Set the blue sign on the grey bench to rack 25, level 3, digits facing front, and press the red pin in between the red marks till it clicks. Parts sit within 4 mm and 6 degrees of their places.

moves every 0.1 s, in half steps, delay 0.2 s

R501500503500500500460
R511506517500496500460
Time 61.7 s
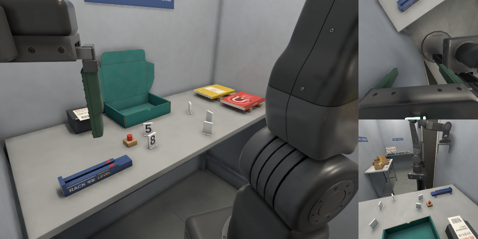C527 R465530296500600500596500529110e552442311

R523516541502488501460
R533524564504480501500
R540530578504476501460
R546532585504474501469
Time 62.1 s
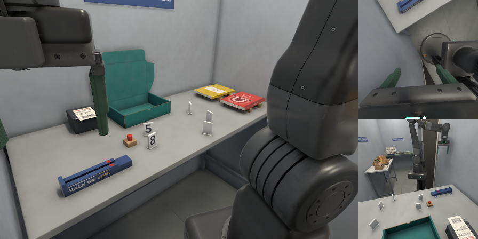C527 R468533301500600501594500535083e554442312

R546532587506474502500
R543532588505474504500
R544534586505474504500
R546534587506472502500
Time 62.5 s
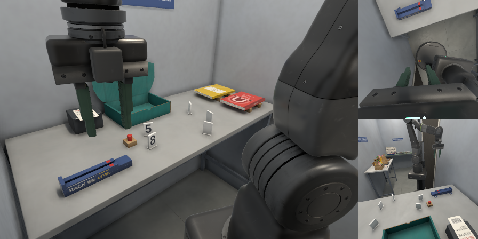C527 R478540320498600503585500553041e562443311

R546534587506472502500
R543534588506474502500
R543532588506474502500
R543532588503474503500
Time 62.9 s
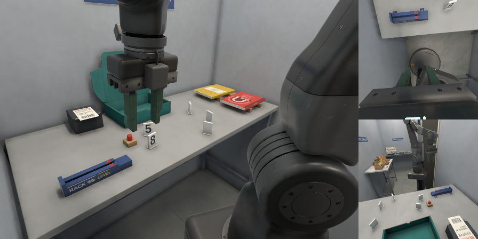C527 R488548338494600505572501569041e566444306

R544534586503474503500
R544534586505474504500
R543534588505474504500
R543534588506472502500
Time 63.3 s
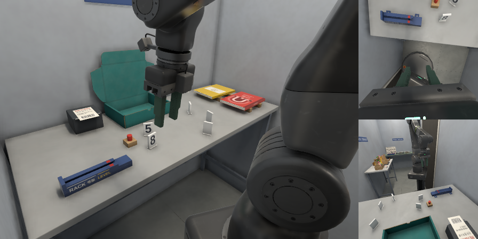C527 R497555357490599505557501582041e559443302

R541534587504472501500
R541534587503474503500
R543534588503474503500
R540530578503476503500
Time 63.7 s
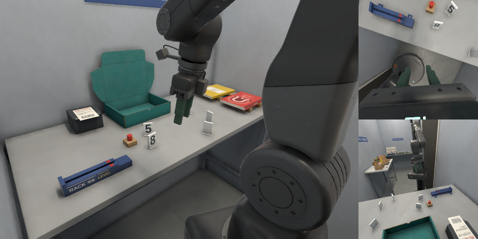C527 R507562375487599505539501592041e546442309

R531524564503482503500
R521514540502488501500
R509506516
hold
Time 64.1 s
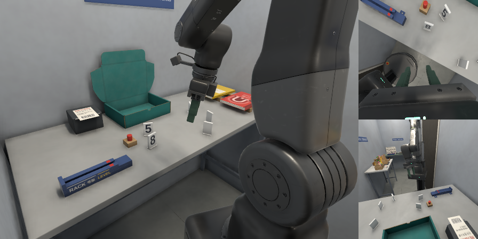C527 R514569391483598504523500597041e539443324

hold
hold
hold
R509506525500498500500
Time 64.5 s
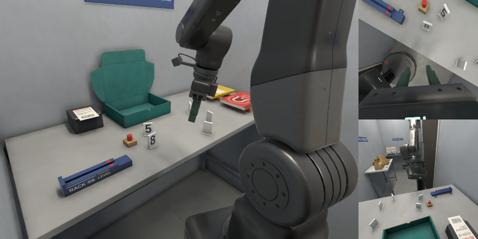C527 R515569392483599504522500597041e538444327

R518514552499494497500
R525522574498492495500
R527524584500490494500
R530524589500490494500
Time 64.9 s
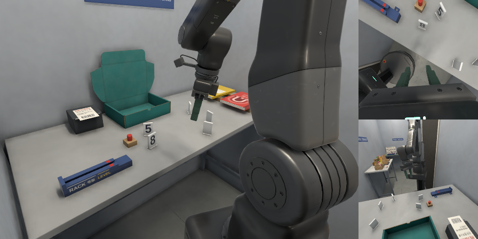C527 R517571399485599503519501598041e536445332

R531524590500490494500
R531524590500490494500
R530524587500490494500
R530524587500490494500
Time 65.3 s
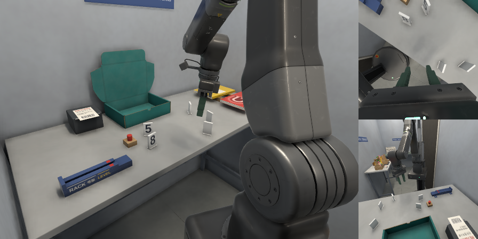C527 R524577419489599501512501599041e533451351

R530524589500490494500
R530524589500492494500
R530524587503492493500
R532524588503490493500
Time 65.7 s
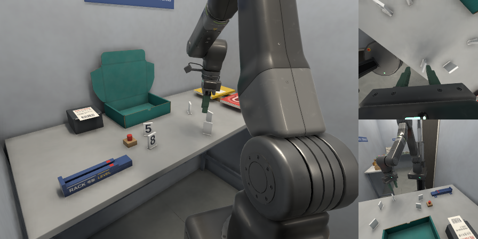C527 R530582439493600499504501600041e533460368

R529522584500490494500
R525518572501492496500
R517514554501494496500
R509506527
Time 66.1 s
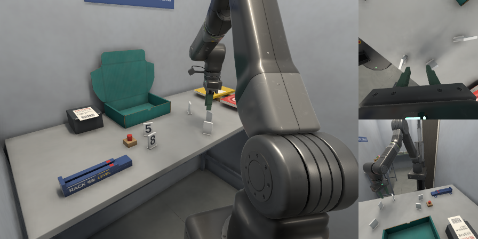C527 R537588458498600499497501600041e534472383

R503502508
hold
hold
R499498497
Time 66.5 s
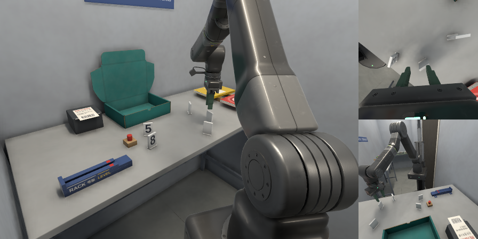C527 R539589464500600499495501600041e534477388

hold
R498496495
hold
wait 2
R502502501500516500500
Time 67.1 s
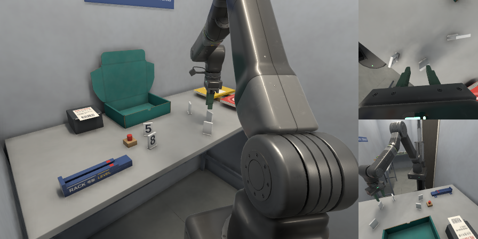C527 R539589463500600500495500600041e534477388

R503506503500532500500
R505508504500538500500
R505506504500538500500
R502506505500538500500
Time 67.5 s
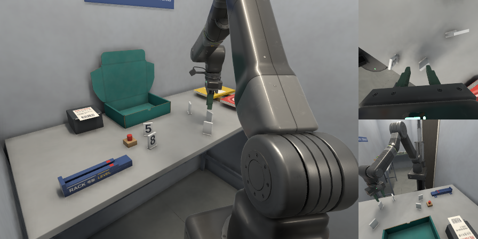C527 R539590464500600500507501600041e534478388

R502508505501538498500
R505508504501538498500
R505506504502538501500
R504506506502538501500
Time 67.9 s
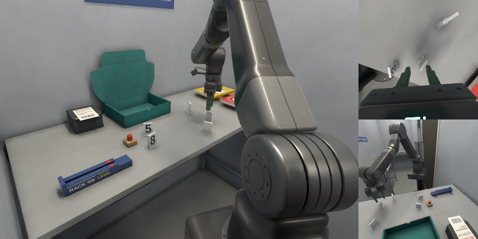C527 R540591465500600499532501595041e535479390

R502506505500538500500
R503508503500538500500
R503508503500538500500
R503508503500536500500
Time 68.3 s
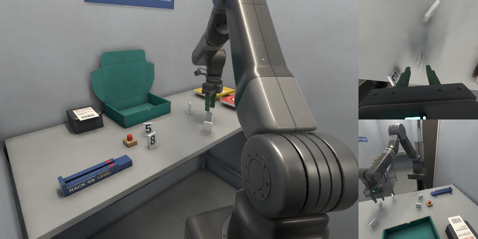C527 R541593467500600500561500579041e535481391

R501512503500534500500
R501532503500522500500
R502550501500508500500
R502552501
